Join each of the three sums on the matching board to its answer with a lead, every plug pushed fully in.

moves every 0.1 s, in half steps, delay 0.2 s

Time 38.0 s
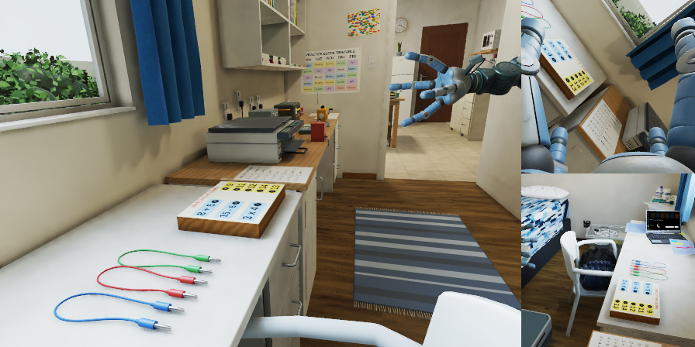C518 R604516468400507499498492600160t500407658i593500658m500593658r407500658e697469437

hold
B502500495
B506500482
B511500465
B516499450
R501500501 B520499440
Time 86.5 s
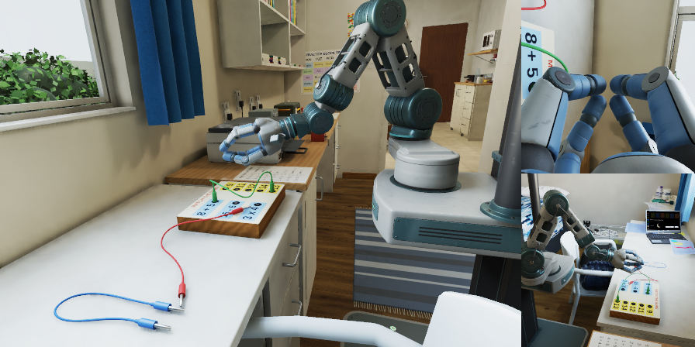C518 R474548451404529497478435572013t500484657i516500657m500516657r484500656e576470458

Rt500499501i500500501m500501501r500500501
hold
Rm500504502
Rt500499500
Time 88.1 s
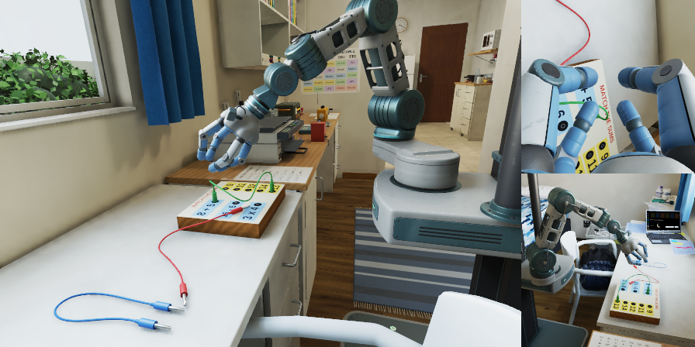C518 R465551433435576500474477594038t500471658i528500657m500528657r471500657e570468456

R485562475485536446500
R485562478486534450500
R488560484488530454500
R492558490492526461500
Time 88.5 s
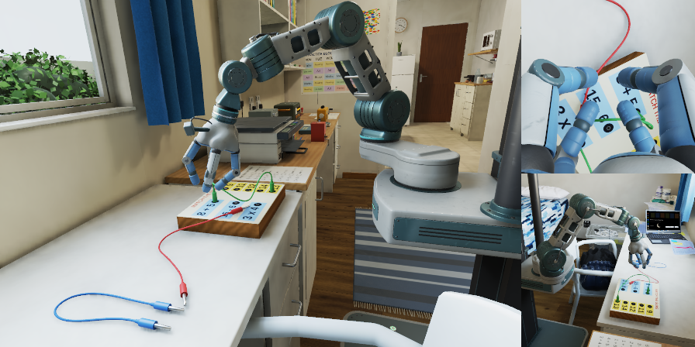C518 R462565426475597502497497600038t500471658i528500657m500528657r471500657e542477448

R496552496496520472500
R499538499498514482500e462538498
R499522501499508489500e479524500
hold
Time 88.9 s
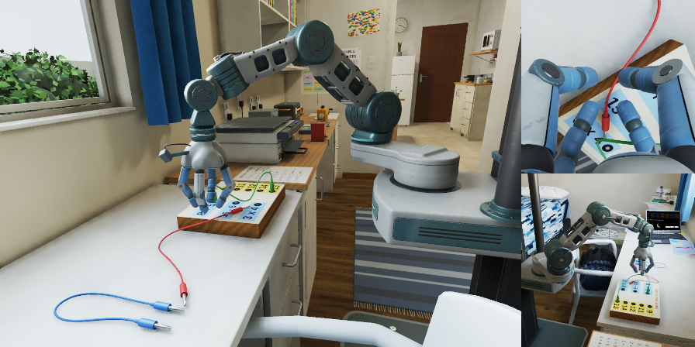C518 R462575425497600500511500599038t500471658i528500657m500528657r471500657e529484446

hold
hold
hold
R507508504
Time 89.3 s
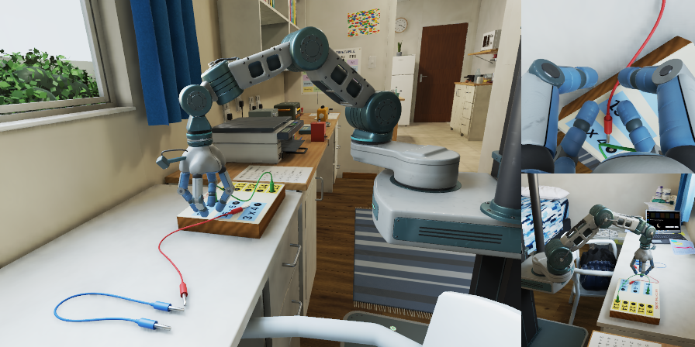C518 R462577425500600500514500599038t500471658i528500657m500528657r471500657e526487445

R513516509t500505500i495500500m500495500r504500500
R521522516500502500500
R526524518r504500500
R531518523t500503499i497500499m500496499r504500499
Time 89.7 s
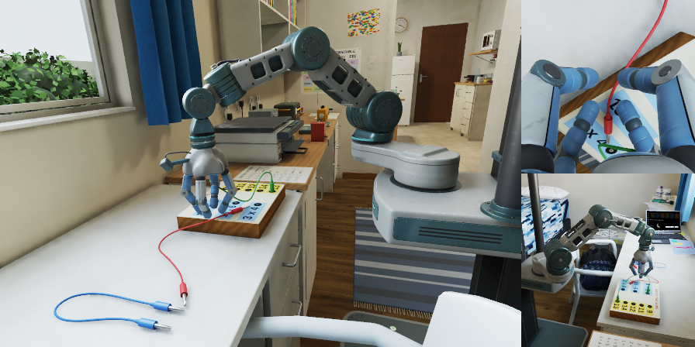C518 R463580427500600500514500599033t500474658i526500657m500526658r473500657e527487446

R532512524t500501500i499500500m500499500r502500500
R531508523m500501500
R526506518t500499500
R519508515m500501500
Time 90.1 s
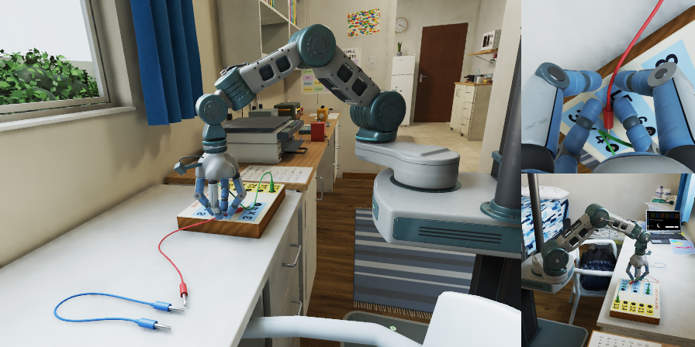C518 R470583431500600500515500599026t500477658i523500657m500522657r477500657e531486449

R513510509t500505500i496500500m500495500r504500500
R506506505t500505500m500495500
R503502503t500505500i495500500m500495500r504500500
R501504501t500501499i499500499m500498499r501500499
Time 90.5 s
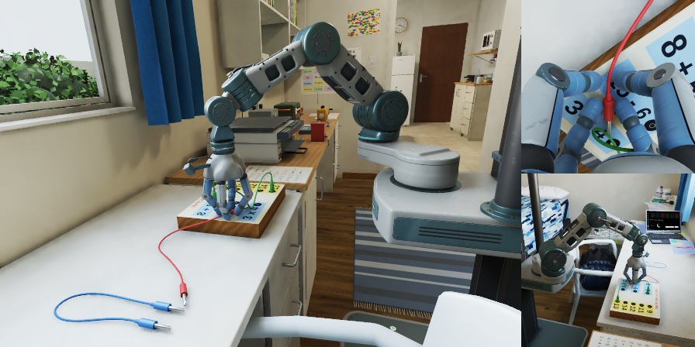C518 R474585434500600500514500599022t500480658i521500657m500521658r479500657e534484451

Rt500504498i494500497m500493497r506500497
R500504500t500505498i494500497m500492497r508500497
hold
R499504499
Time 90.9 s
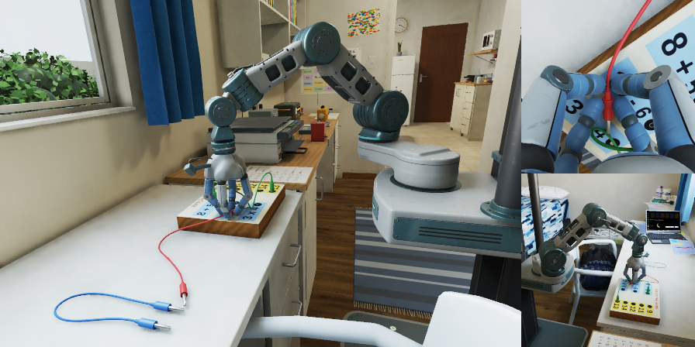C518 R474585434500600500515500599016t500484656i515500655m500519657r480500657e534484451

Rm500493497
Ri499500500
R499502499
R494498495
R487492491
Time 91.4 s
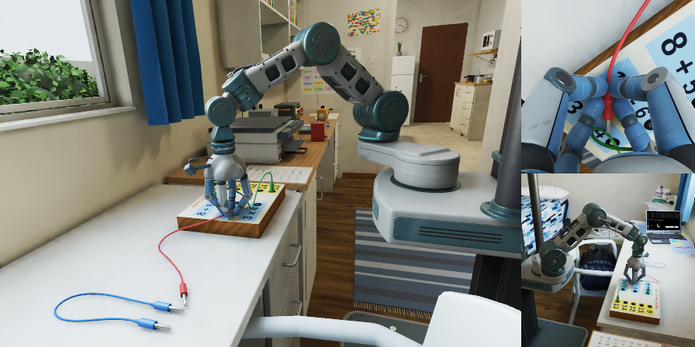C518 R474585434500600501515499599014t500486656i513500654m500519657r481500657e534485451

R479488484
R472488477
R470490470
R471490463
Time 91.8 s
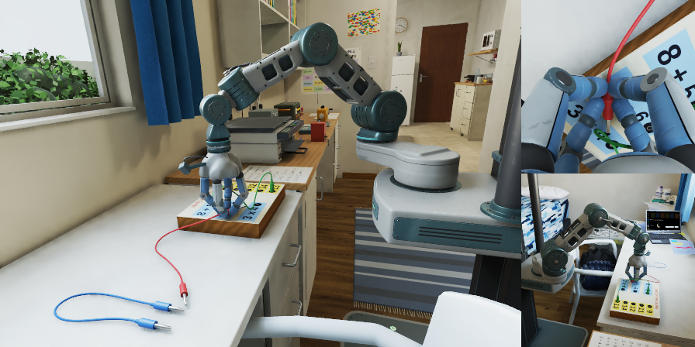C518 R471583432500600500514500599014t500486655i513500654m500519657r481500657e533485450

R475488459
R478488459
R486492471
hold
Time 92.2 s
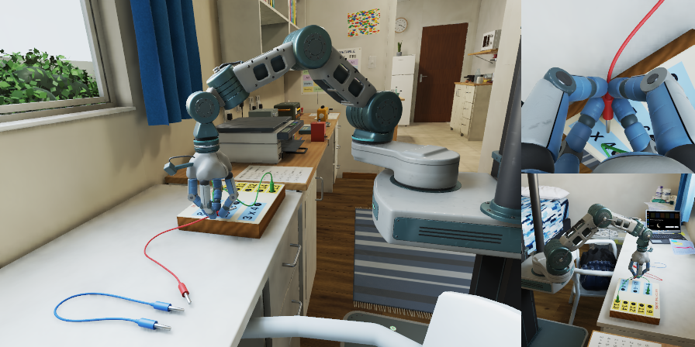C518 R464581423500600500515500599014t500486655i513500654m500519657r481500657e527487444

hold
R500500500
R498498496
R497498492
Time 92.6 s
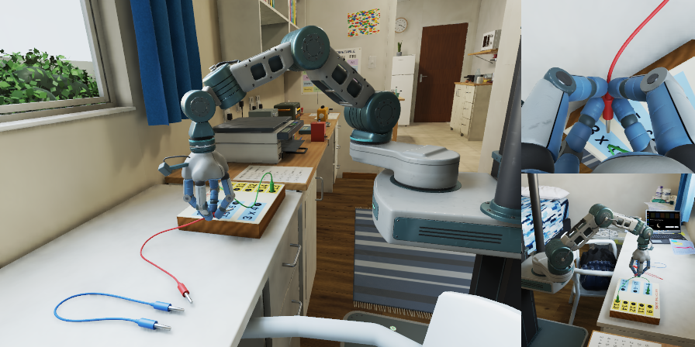C518 R464580421500600500515500599014t500486655i513500654m500519657r481500657e526487443

R497498492
R497498494
hold
hold
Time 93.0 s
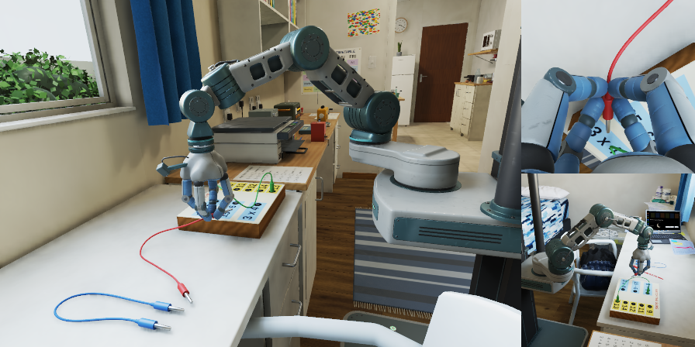C518 R463580420500600500515500599014t500486655i513500654m500519657r481500657e526487442

hold
R501494501499502504500t500501500i499500500m500492497r508500497
R503486500498504511500i498500499m500491496
R504472501498508520500t500501499
R506462503498510526500t500501499i498500499m500491496r509500496
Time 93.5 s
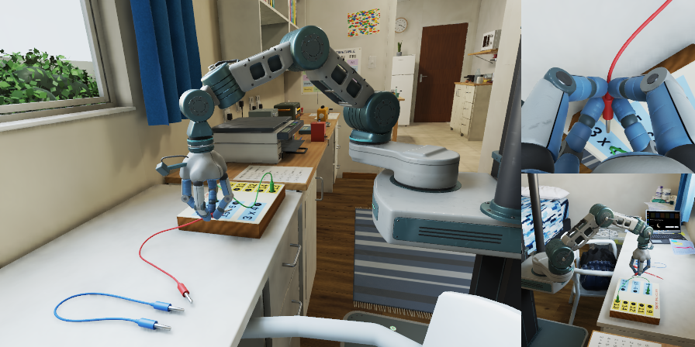C518 R463579420498600500516501599013t500487656i512500654m500519657r481500657e528486443

R507456504497512530500
R509454508496514534500t500501500
R511456515495514536500
R514458521493514534500
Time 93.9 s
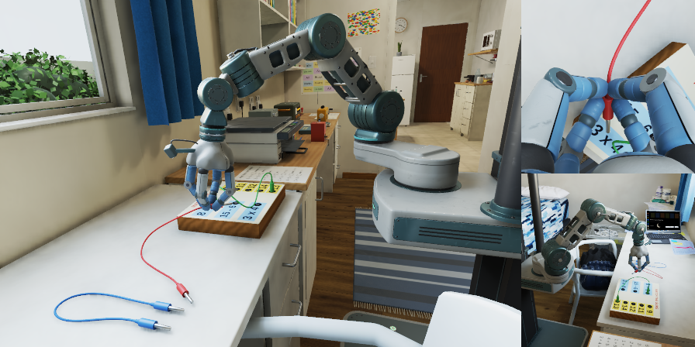C518 R463572420481598499522505597012t500487655i511500654m500519657r481500657e538480445

R514462526493514534500
R514464529492514536500
R516466530490512534500
R516468533492512533500
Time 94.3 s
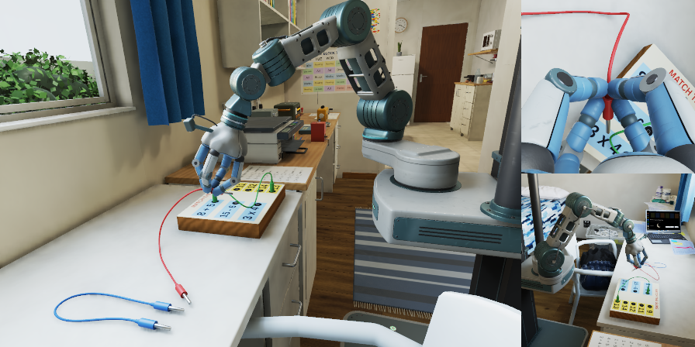C518 R465563424456590497529517594012t500488655i511500654m500519657r481500657e554473450

R516476536490512534500
R517484537490512534500
R518494543488512535500m500491496
R516500544488510535500
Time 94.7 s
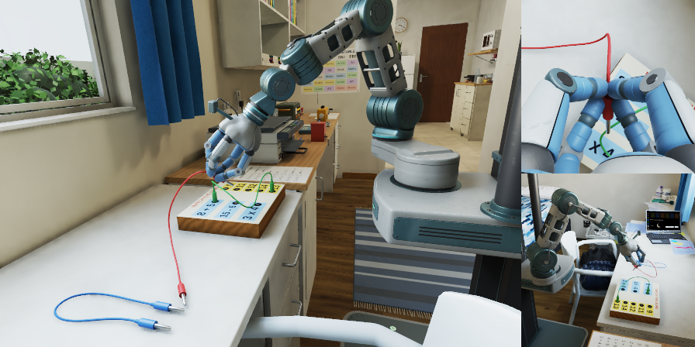C518 R468556431434575497531532590012t500488655i511500654m500519657r481500657e568469455

R518502546488508535500
R519504547488508535500
R519504547486508536500
R518506546486506536500e494526500
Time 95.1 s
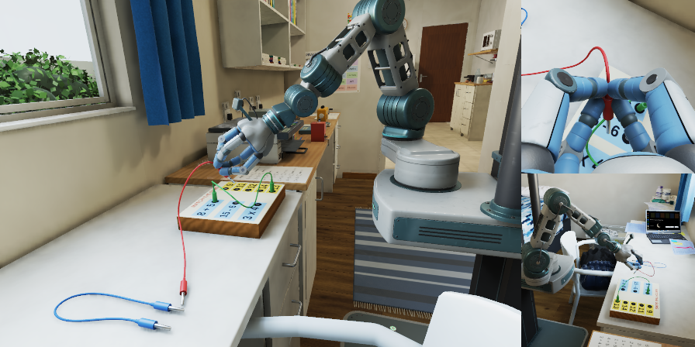C518 R472555442415553496527549583012t500488655i511500654m500519657r481500657e575469457

R516512544485504535500
R513520542486504533500
R507534534487504529500
R507548522490502523500
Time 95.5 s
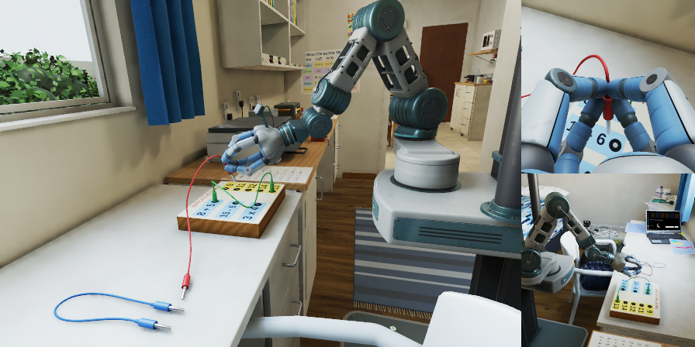C518 R475555451405532496518562576012t500488655i511500654m500519657r481500657e574473457

R505554512
R502554504499500504500
R500544500
R500532500
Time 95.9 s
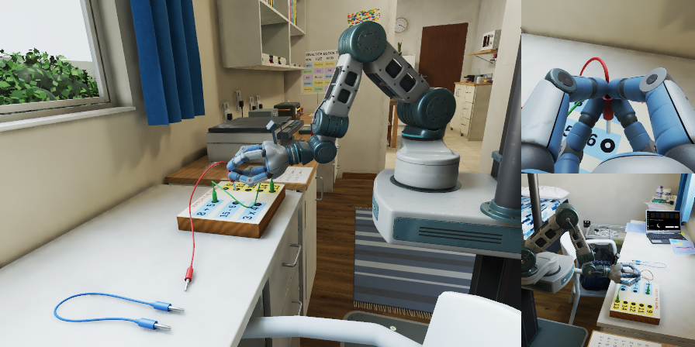C518 R476566456401516496508570571012t500488655i511500654m500519657r481500657e563488457

R500518500
hold
hold
hold
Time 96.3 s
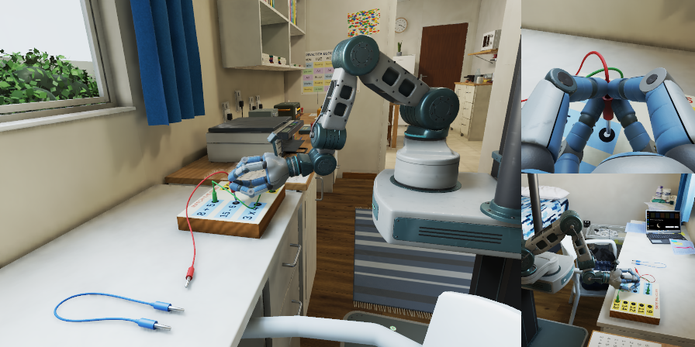C518 R476571456401516496508570571012t500488655i511500654m500519657r481500657e561492457

R500504497
R498508496
R500510497
R500510500
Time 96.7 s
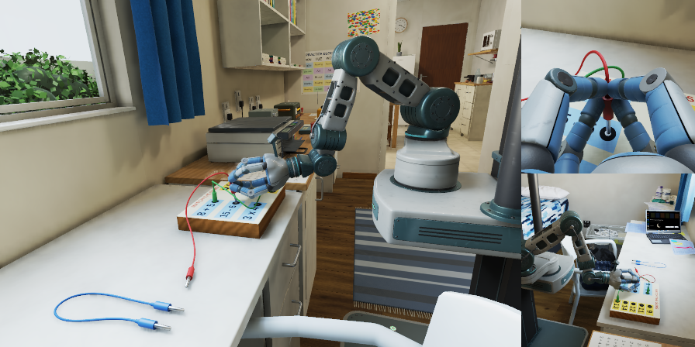C518 R477572456401516496508570571012t500488655i511500654m500519657r481500657e561492457

R501510499
R501508499
R501504501
hold
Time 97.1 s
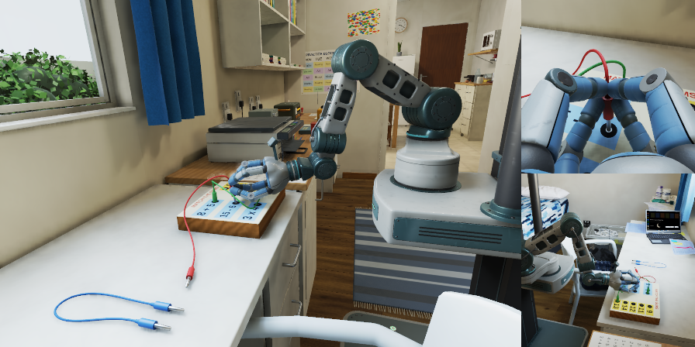C518 R477574455401516496508570571012t500488655i511500654m500518657r481500657e561495456

R500502500t500497501i503500501m500496498r504500498
R499502499t500489501i511500502m500504499r496500499
Rt500485502i516500503m500509500r491500500
Rm500510500r491500500
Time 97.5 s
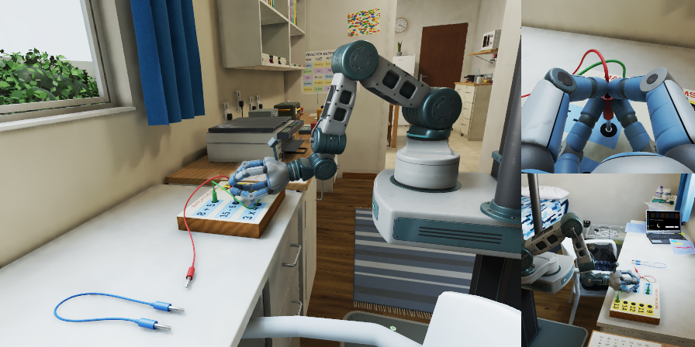C518 R477574455401516496508570571014t500486656i513500654m500519657r481500657e560495456

R497500500501500493500t500494501i508500502m500509501
R497498500501502484500m500506501
R497498500501502469500r499500500
R499498501502500453500i501500500m500502500
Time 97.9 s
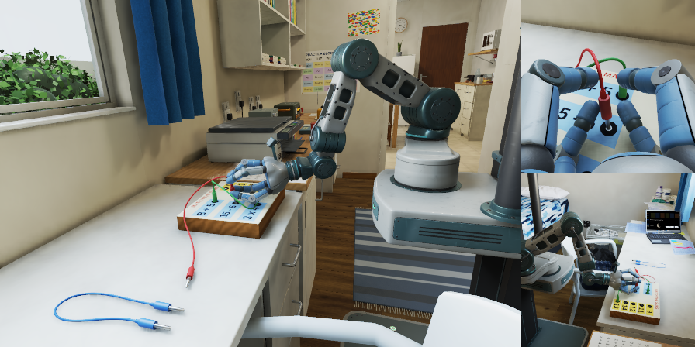C518 R476575455402519496511569571038t500472657i527500657m500529657r472500657e560494456

R494498500501500442500
R496500499501500436500
R497498497502500435500m500498500
R493500499502500435500m500497500
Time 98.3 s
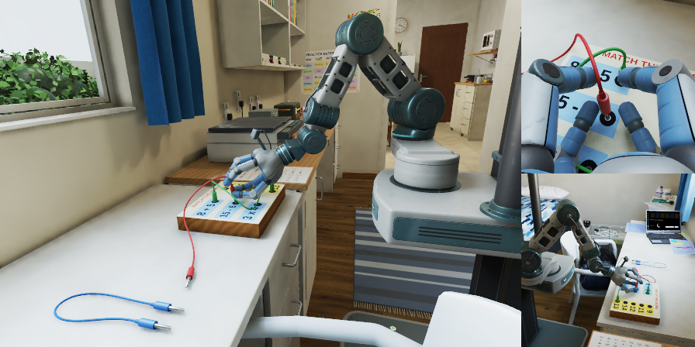C518 R476576455418557497538558572041t500472658i529500658m500532658r471500657e565476460

R492500500503500438500
R493500499501500445500e466502505
R494500500502500459500
R497502500502500474500
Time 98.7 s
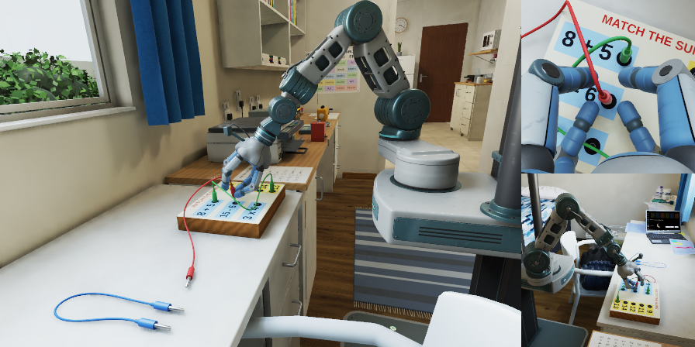C518 R475576455450587499558535573038t500472658i529500658m500529658r471500657e562473462

R500502500501502487500
hold
R500500500500500500500
hold
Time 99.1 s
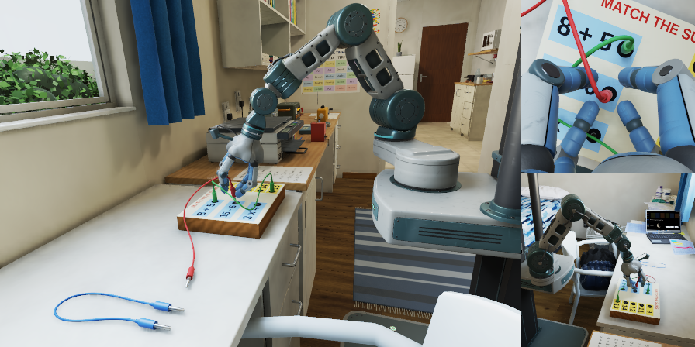C518 R475577455461592500563527573038t500472658i529500658m500529657r471500657e558473462

Rt500506500i494500500m500494500r505500500
R501500499504500501500t500512500i488500500m500488500r511500500
R503500497509500502500t500512500i488500500m500488500r511500500
R503498494510500501500t500506500i494500500m500493500r511500500
R504498496509500502500t500504500i494500500m500494500r505500500
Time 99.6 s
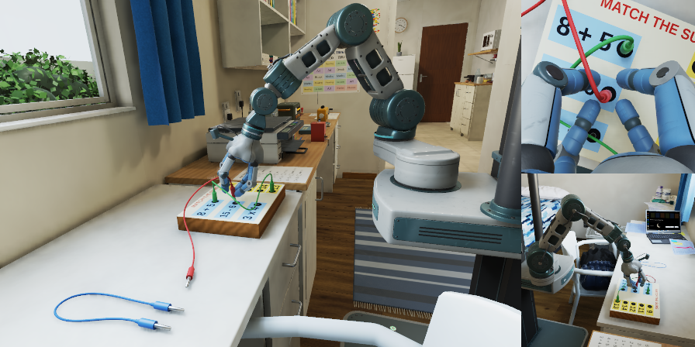C518 R475577455461592500562526574027t500478658i524500658m500524658r476500657e558473462

R503502497506500503500t500501499i498500499m500498499r501500499
Rt500507496i491500495m500491495r507500495
Rt500510494i486500492m500485491r514500492
Rt500511495i485500492m500483491r515500492
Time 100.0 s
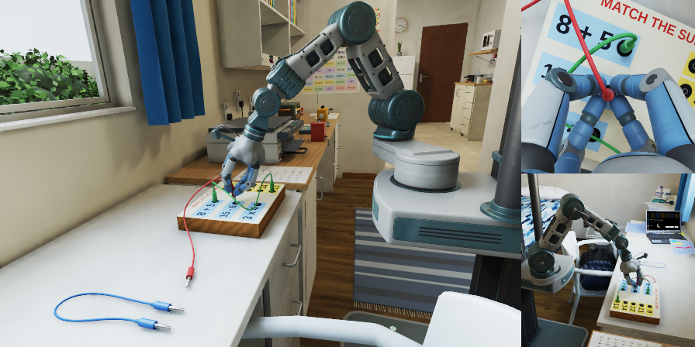C518 R476577454459591506562523575013t500484658i516500658m500517658r483500657e559473460

R503500503495500506500t500511495m500483491r515500492
R506502505491500510500i486500492r515500492
R509502508489498515500
R507502507489498515500
